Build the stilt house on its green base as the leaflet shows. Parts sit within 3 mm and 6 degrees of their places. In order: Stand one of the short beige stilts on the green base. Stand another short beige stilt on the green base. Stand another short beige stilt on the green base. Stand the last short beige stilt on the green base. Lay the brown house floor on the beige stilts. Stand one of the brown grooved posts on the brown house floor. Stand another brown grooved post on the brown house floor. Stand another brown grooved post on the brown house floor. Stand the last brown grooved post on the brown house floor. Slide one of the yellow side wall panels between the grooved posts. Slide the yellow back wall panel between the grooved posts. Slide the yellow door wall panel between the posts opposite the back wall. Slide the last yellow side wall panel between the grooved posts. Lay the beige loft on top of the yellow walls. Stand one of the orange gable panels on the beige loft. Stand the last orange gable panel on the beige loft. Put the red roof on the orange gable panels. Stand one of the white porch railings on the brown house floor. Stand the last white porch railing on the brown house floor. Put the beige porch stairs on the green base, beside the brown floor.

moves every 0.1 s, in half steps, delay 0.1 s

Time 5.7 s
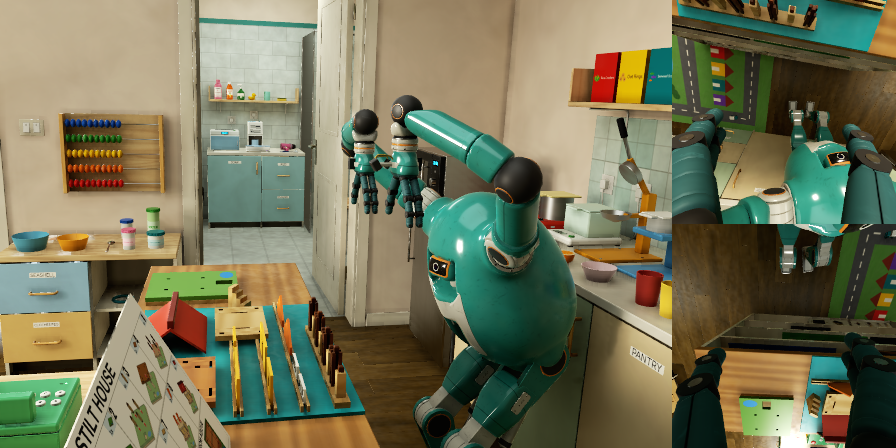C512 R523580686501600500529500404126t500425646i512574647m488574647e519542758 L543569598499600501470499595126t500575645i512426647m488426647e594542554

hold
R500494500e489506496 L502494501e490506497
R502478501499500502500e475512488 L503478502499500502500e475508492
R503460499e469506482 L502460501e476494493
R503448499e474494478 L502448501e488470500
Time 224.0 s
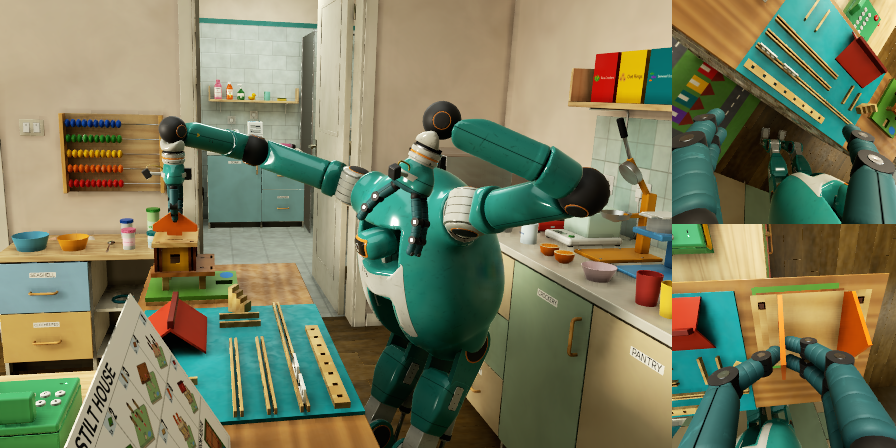C512 R394589662499600507481493598000t500490645i512507646m488506646e441546714 L531566544461592503435470570126t500575645i512427647m488427647e620544537

R498508508483498493500
R498508508482498492500
R497510510481498494500
R497508510478498495500
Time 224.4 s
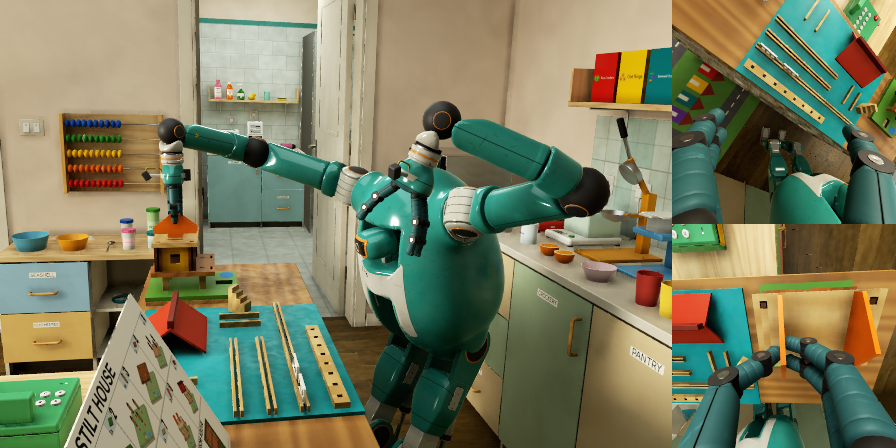C512 R394590663504600495480505598000t500490645i512507646m488506646e442548718 L531566545461592503435470570126t500575645i512427647m488427647e620544537

R499508510478500495500
R498508508485500495500
R498506508492500498500
R498502506
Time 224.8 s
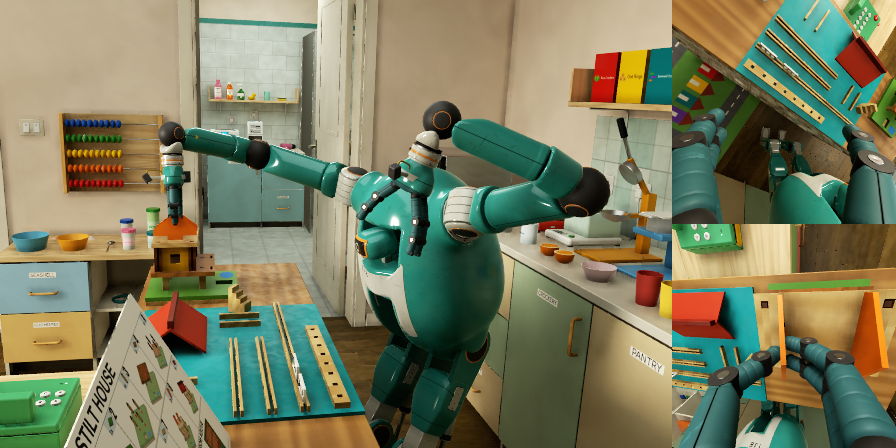C512 R394592665507598483480519596000t500490645i512507646m488506646e443550724 L531566545461592503435470570126t500575645i512427647m488427647e620544537

R498502506
R499502504
R500502500504500501500
R501504496510500503500
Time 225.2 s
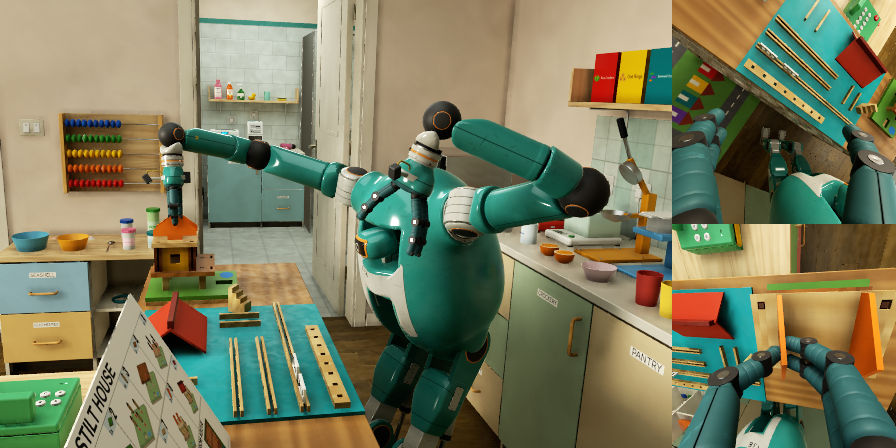C512 R393593666507598482480519596000t500490645i512507646m488506646e443551726 L531566544461592503435470570126t500575645i512427647m488427647e620544537

R503504490514500502500
R502504488518500503500
R502504488520500504500
R502504486520500504500t500520489m500481491
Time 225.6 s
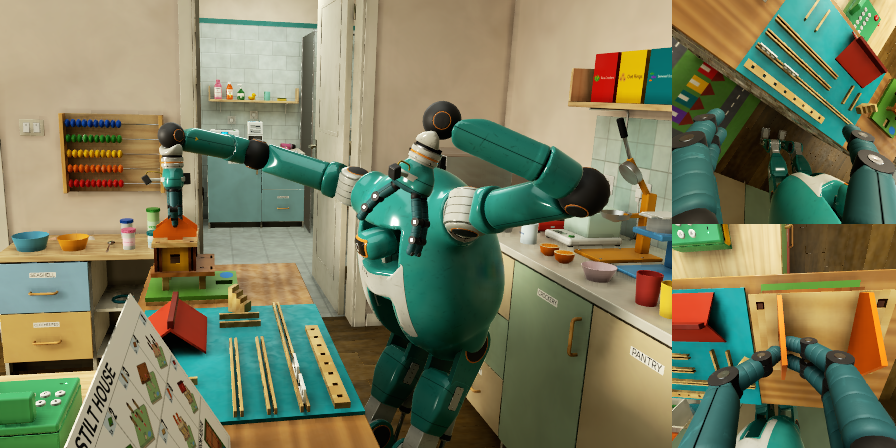C512 R394593664504600493479508597000t500491644i512507646m488506646e442550721 L531566544461592503435470570126t500575645i512427647m488427647e620544537

R502504486520502504500
R503502490516500503500
R502504494
R501506498
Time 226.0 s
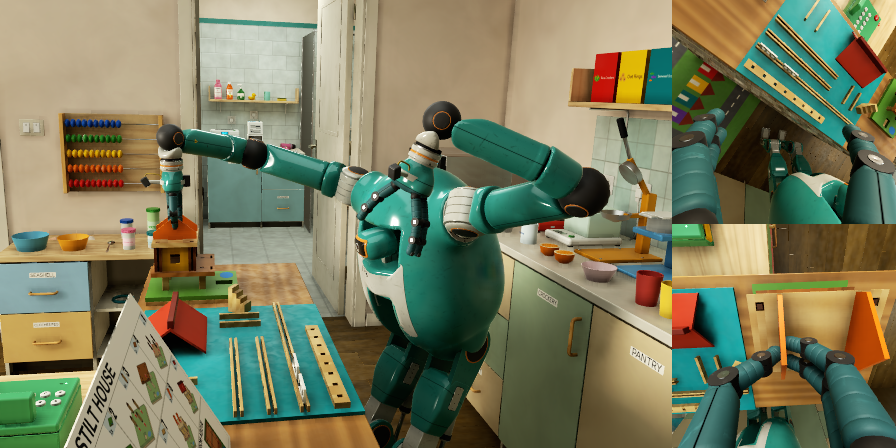C512 R394594662502600506479495598000t500490645i512507646m488506646e441549715 L531566544461592503434470570126t500575645i512427647m488427647e620544537

hold
R500502500
hold
hold
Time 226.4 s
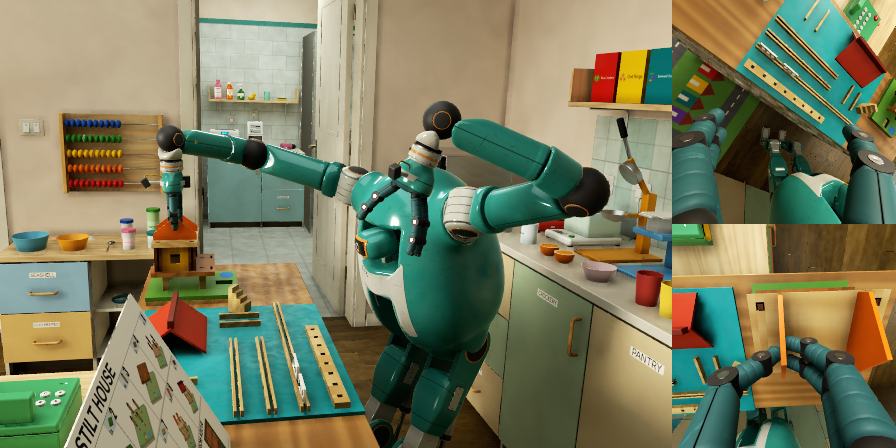C512 R394594662502600506479495598000t500490645i512507646m488506646e441549714 L531566545461592503435470570126t500575645i512427647m488427647e620544537

Rt500512495i500491496m500489495
R500500500t500501500i500499500m500499500
Rt500499500i500501500m500501500
R500500500t500498500i500503500m500503500
Rt500497499i500503499m500503499
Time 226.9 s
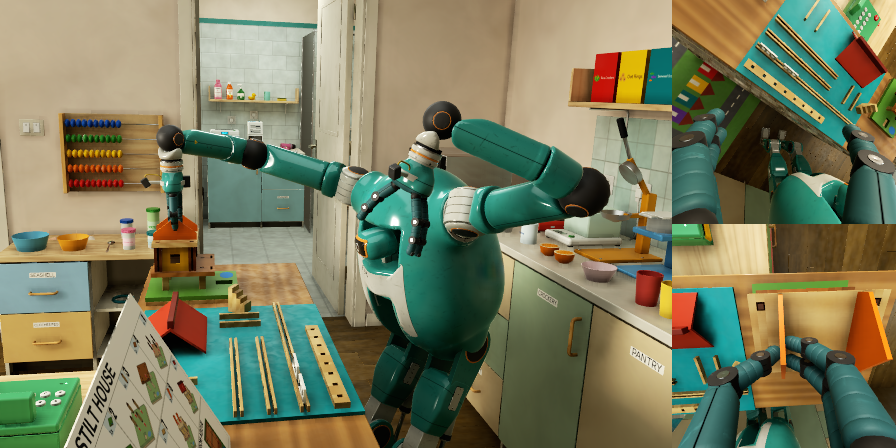C512 R394594662502600506479495598002t500489645i512508646m488507647e441549714 L531566544461592503435470570126t500575645i512427647m488427647e620544537

R500496500t500493500i500508500m500510500
R500480500t500484500i500516500m500517500
R501458498t500485501i500517501m500518501
R503434490499494502500m500512500
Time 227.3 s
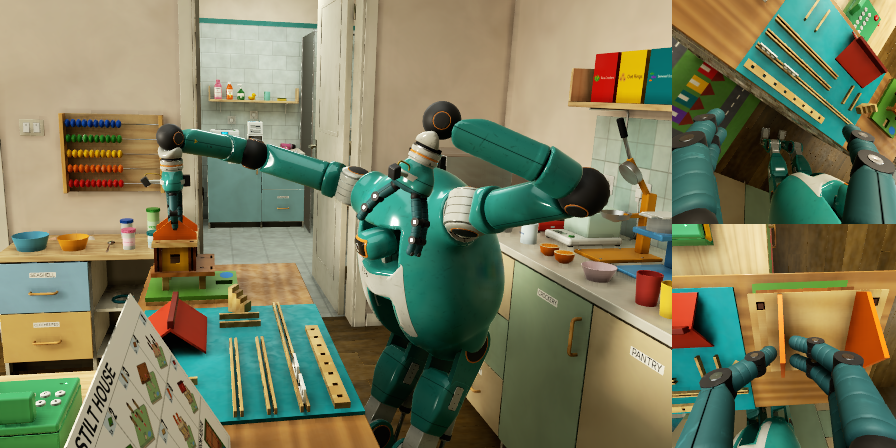C512 R394593662502600506479495598018t500481645i512516646m488517647e441549714 L531566545461592503435470570126t500575645i512427647m488427647e620544537

R506422481499488502500i500507500m500506500
R509442463497478501500t500498500i500503500
R513474445495468503500
R515500440494464505500
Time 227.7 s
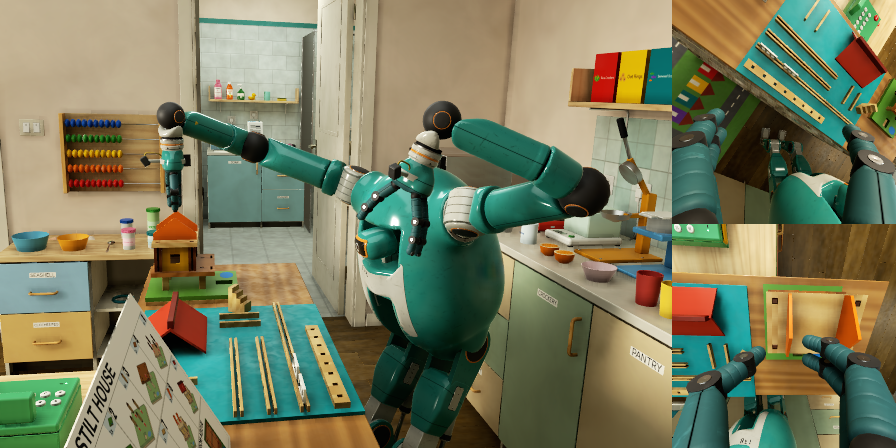C512 R395579658501600504470496595041t500471646i512528646m488528647e442543708 L531566545461592503435470570126t500575645i512427647m488427647e620544537

R515510440494464505500e500496475
R515518440495464503500
R517524440495464503500
R515532440494462505500
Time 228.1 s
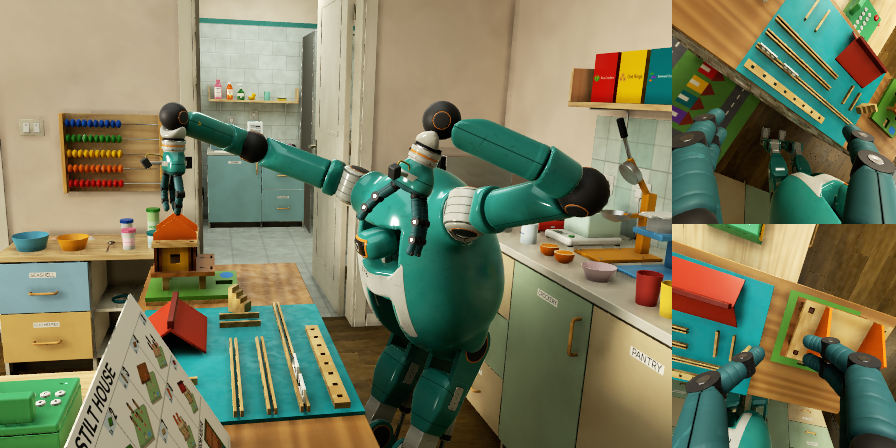C512 R398580644498600500446499584041t500470646i512529646m488529647e442543702 L531566545461592503435470570126t500575645i512427647m488427647e620544537

R514536442492464504500
R514536442493464502500
R515536440495464503500
R515536440494464505500
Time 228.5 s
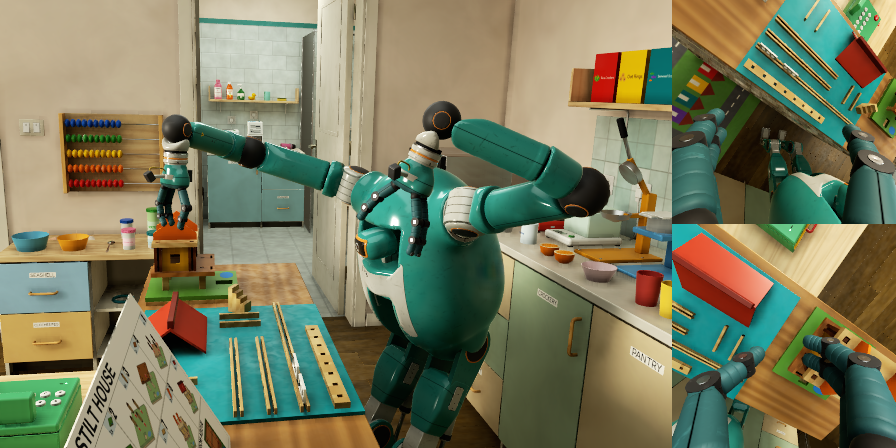C512 R402588631497600495425501566041t500470646i512529646m488529647e441547696 L531566545461592503435470570126t500575645i512427647m488427647e620544537

R515534440492464504500
R515534440493464502500
R515534440492464504500
R514534442494464505500
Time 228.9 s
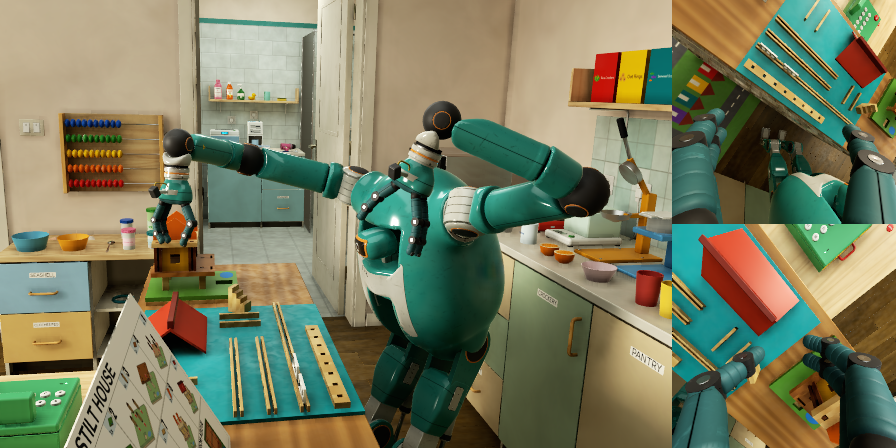C512 R405595618496599489410501543041t500470646i512529647m488529647e440551689 L531566545461592503435470570126t500575645i512427647m488427647e620544537

R514534442494464505500
R513534439494464505500
R513534439492464504500
R513534439493464502500
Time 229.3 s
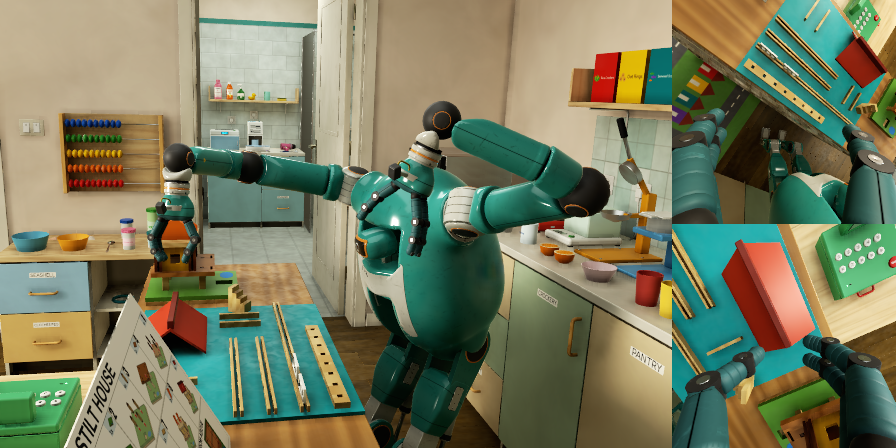C512 R408603605497599484401500516041t500470646i512529646m488529647e441556680 L531566544461592503434470570126t500575645i512427647m488427647e620544537

R514536442495466503500
R513542445494468505500
R510550453494472505500
R505550470497482503500
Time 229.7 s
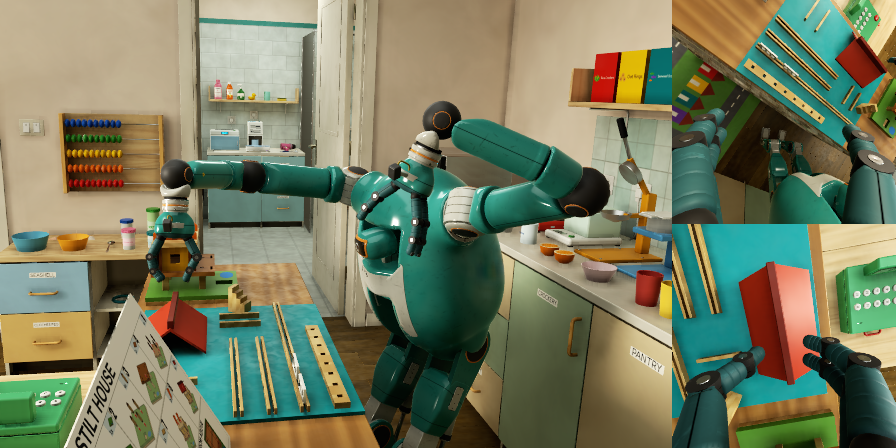C512 R411611592500598480401498490041t500470646i512529646m488529647e444561670 L531566544461592503434470570126t500575645i512427647m488427647e620544537

R502542488
R499524497498498499500
R500508500
hold
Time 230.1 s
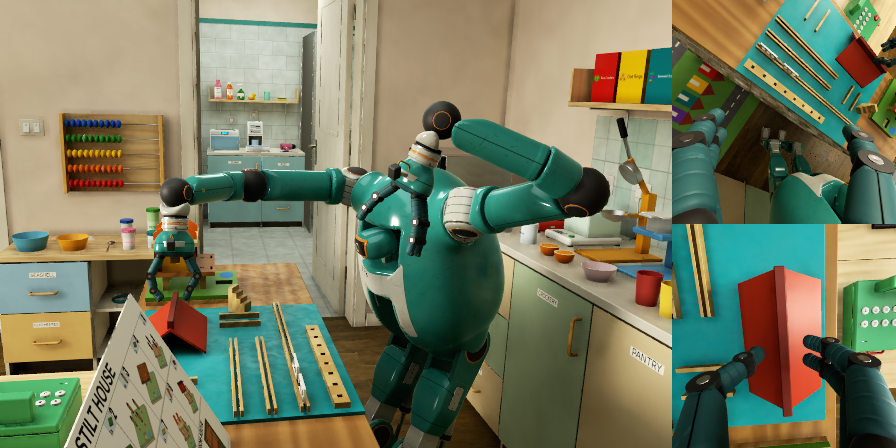C512 R412620588501598478402497482041t500470646i512529646m488529647e445566666 L531566544461592503435470570126t500575645i512427647m488427647e620544537

hold
hold
R497514501t500505500i500495500m500495500
R497528501
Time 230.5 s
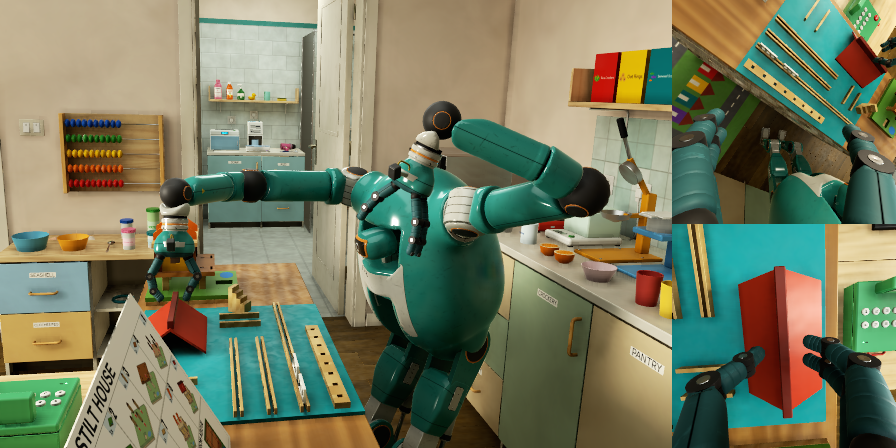C512 R412620588501597478402497482041t500470646i512528647m488528647e445566667 L531566544461592503435470570126t500575645i512427647m488427647e620544537

R499532502t500505500i500495500m500495500
R500524500t500505500i500495500m500495500
R500516500500502500500t500505500i500495500m500495500
Rt500505500i500495500m500495500
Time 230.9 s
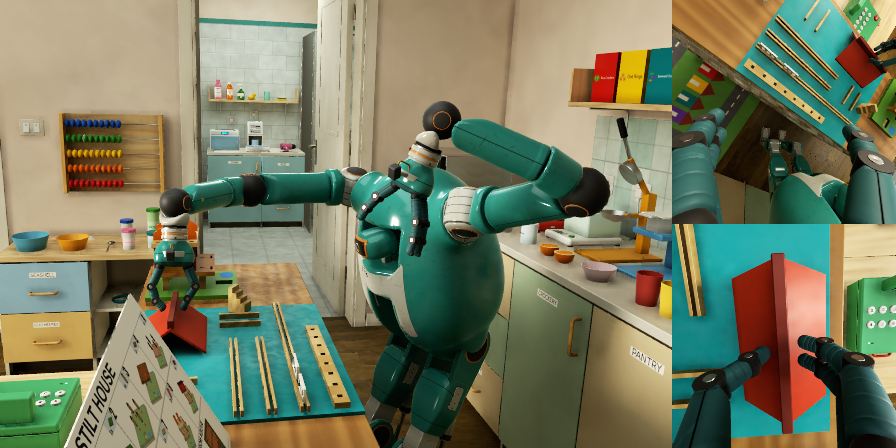C512 R411626588501597478402497482028t500477646i512522647m488522647e445569667 L531566544461592503435470570126t500575645i512427647m488427647e620544537

Rt500505500i500495500m500495500
Rt500505500i500495500m500495500
Rt500505500i500495500m500495500
Rt500505500i500495500m500495500
